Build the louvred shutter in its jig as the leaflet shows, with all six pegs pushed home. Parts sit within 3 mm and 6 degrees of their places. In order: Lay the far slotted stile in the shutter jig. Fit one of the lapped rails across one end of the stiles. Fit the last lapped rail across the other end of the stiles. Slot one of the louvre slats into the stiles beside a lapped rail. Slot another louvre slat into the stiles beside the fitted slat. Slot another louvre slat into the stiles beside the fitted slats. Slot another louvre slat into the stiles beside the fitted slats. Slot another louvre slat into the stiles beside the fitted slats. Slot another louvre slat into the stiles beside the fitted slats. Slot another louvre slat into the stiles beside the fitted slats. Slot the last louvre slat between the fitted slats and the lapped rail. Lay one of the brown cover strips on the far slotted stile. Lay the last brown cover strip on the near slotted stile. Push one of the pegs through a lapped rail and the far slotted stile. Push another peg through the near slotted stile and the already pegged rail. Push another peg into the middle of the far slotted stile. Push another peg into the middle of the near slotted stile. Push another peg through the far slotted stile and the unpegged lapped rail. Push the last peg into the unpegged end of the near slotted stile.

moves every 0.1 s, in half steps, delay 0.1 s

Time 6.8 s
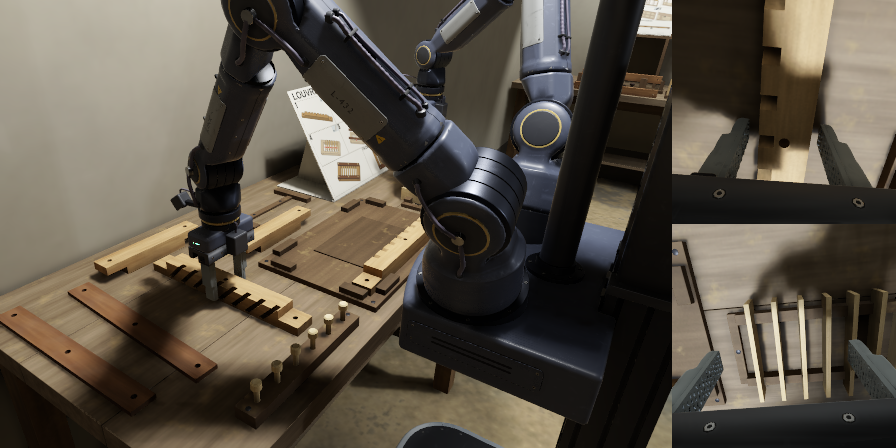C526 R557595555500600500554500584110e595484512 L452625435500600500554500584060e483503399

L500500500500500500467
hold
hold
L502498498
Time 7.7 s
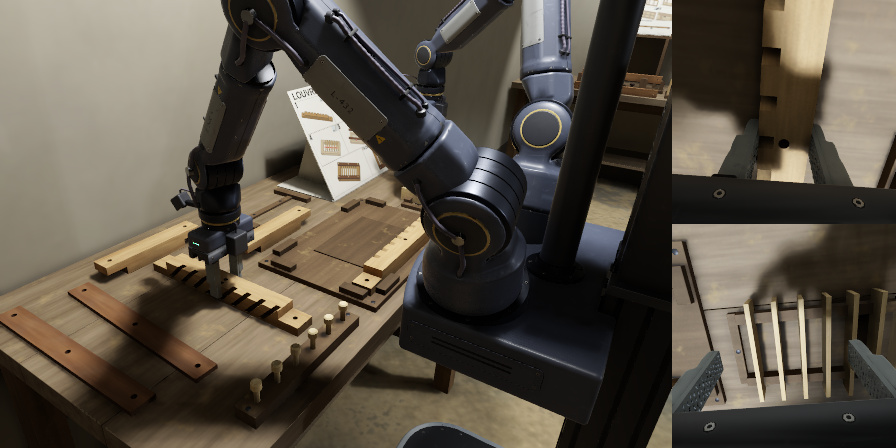C526 R557595555500600500554500584110e595484512 L452625435500600500554500584040e482503399

L500482500
L502462500
L502444500
L511432504
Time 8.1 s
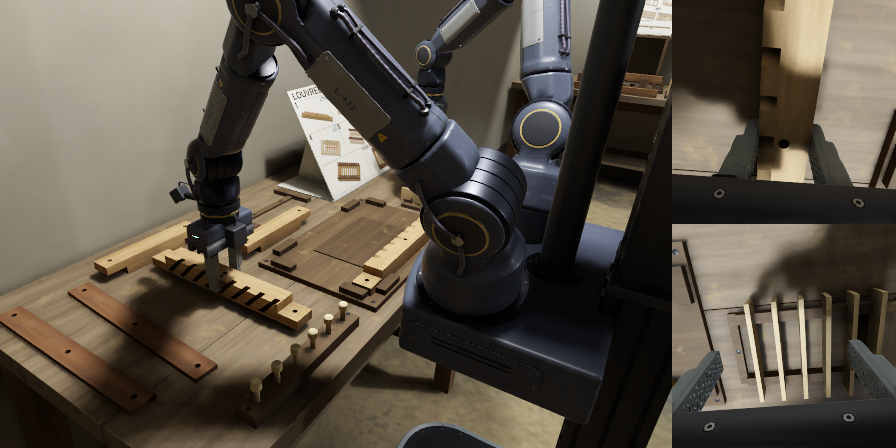C526 R557595555500600500554500584110e595484512 L452618436500600500554500584040e486500397

L530432515500498500500
L544446526500490500500
L551464533500476500500
L553482533500464500500
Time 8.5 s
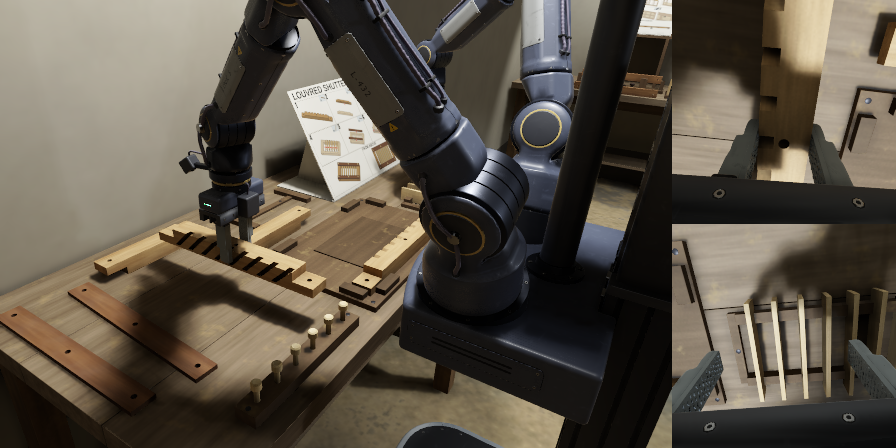C526 R557595555500600500554500584110e595484512 L460607440500600500547500588040e493493396

L555490534500460500500
L557494534502460500500
L555496534502462500500
L555498536500462500500
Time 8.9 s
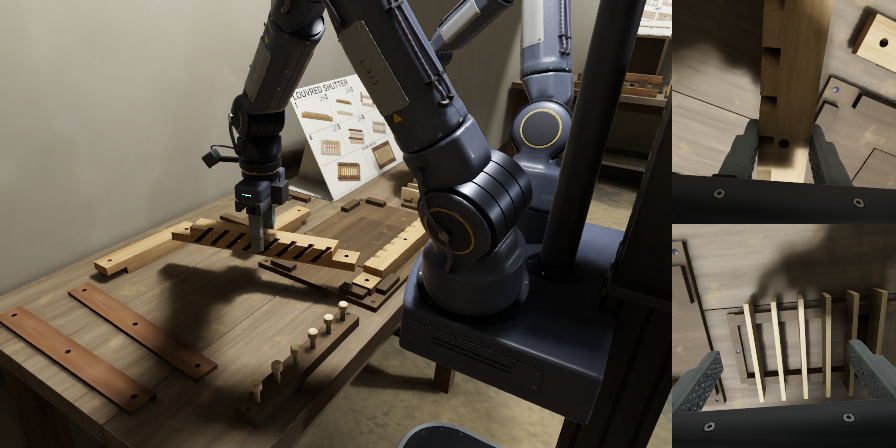C526 R557595555500600500554500584110e595484512 L471606447499600500520500598040e499490402

L553498535500462500500
L550498539500460500500
L547498543500460500500e517498533
L545498546500460500500
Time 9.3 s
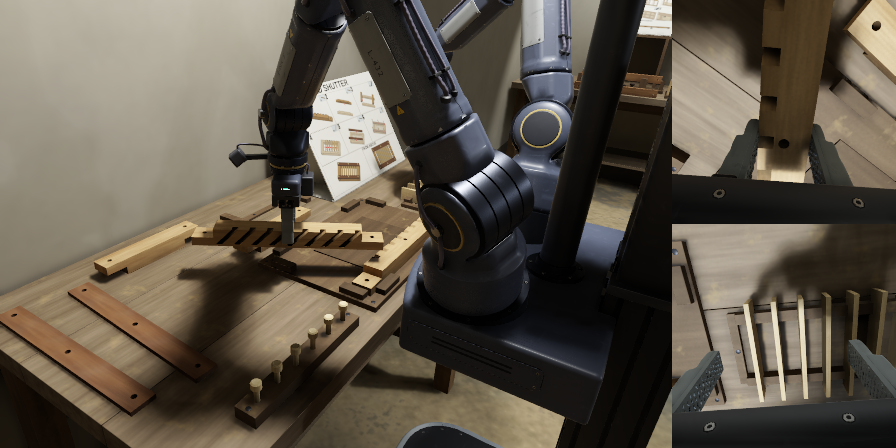C526 R557595555500600500554500584110e595484512 L482607456499600499491501600040e503489409

L541498548502460500500
L536498549502462500500
L530498550502462500500
L527498553500460500500
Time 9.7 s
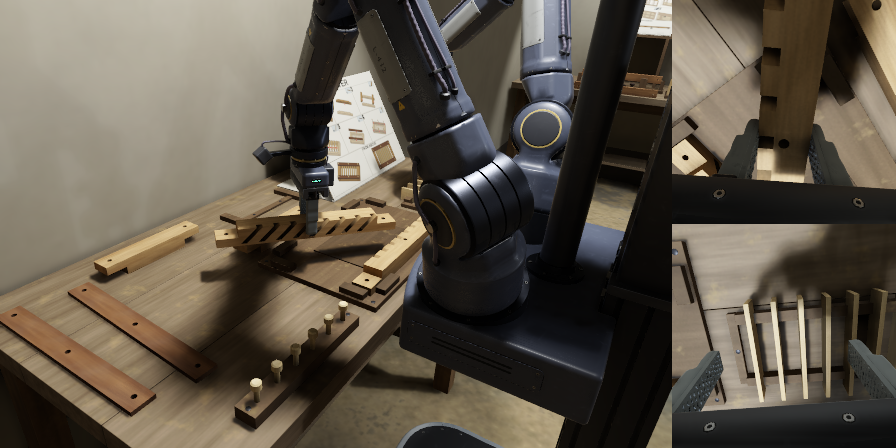C526 R557595555500600500554500584110e595484512 L489607466499600500464500593040e508489418

L525498553500460500500
L521498554502462500500
L519496556502462500500
L516498558502462500500
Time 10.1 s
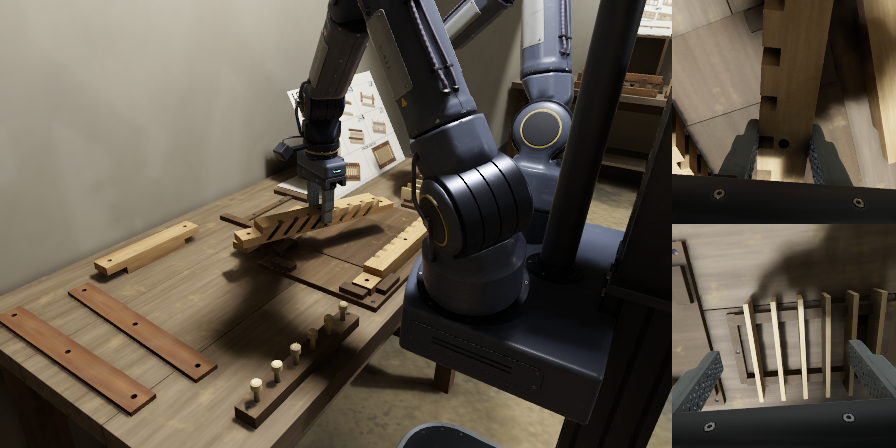C526 R557595555500600500554500584110e595484512 L494607478500600500438500579040e513491427

L517500556500462500500
L517502556500462500500
L515504555502464500500
L513516553502472500500
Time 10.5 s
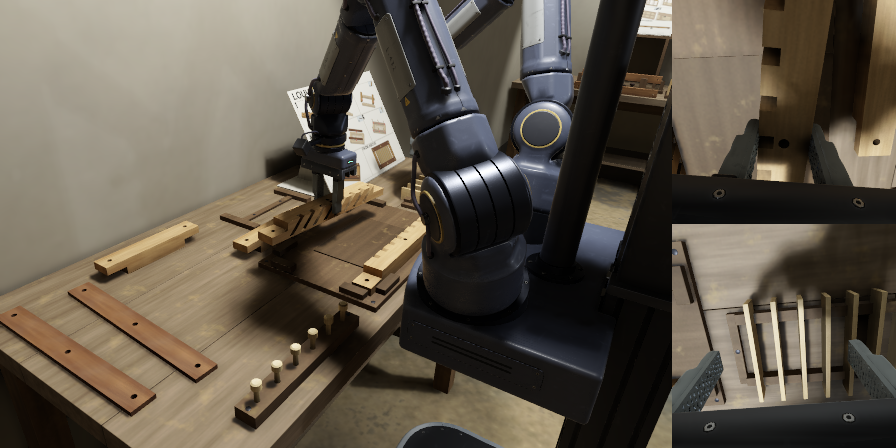C526 R557595556500600500554500584110e595484512 L497607490500600500419500559040e517495437

L513538543
L509550530500496500500
L504542513
L502526502
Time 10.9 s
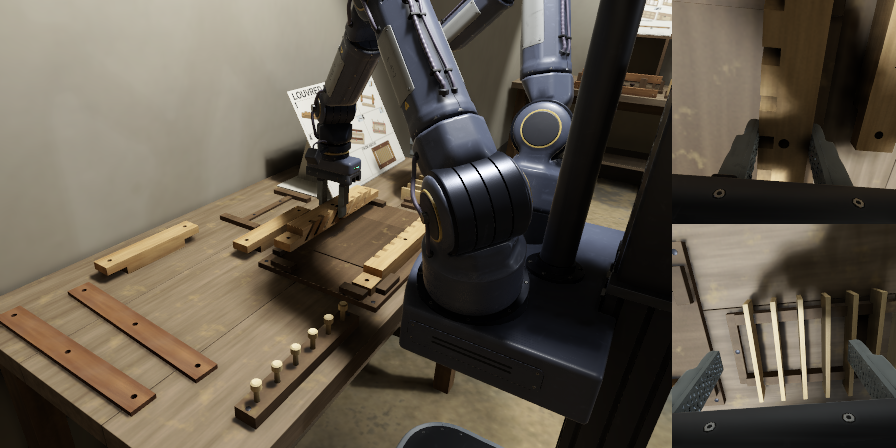C526 R557595556500600500554500584110e595484512 L499616497500600499416500554040e518501446

L501510496
hold
hold
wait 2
L500498498
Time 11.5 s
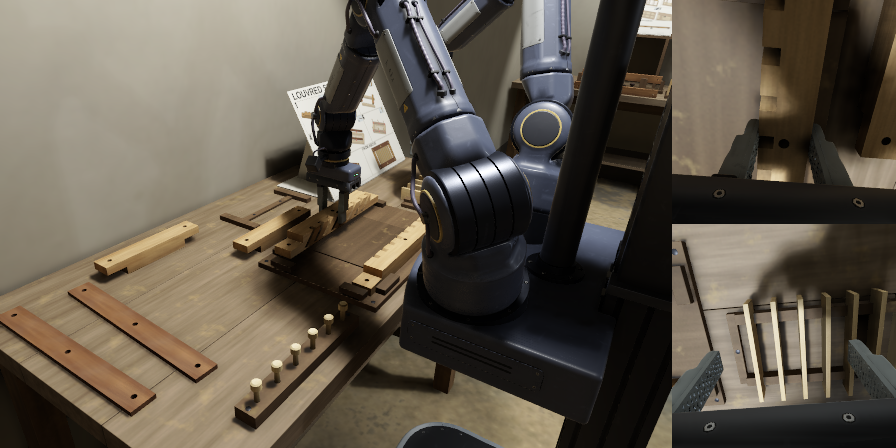C526 R557595556500600500554500584110e595484512 L499618497500600500416500554040e518502446

L500502498
L500508498
L500510498
L500508498
L498508500
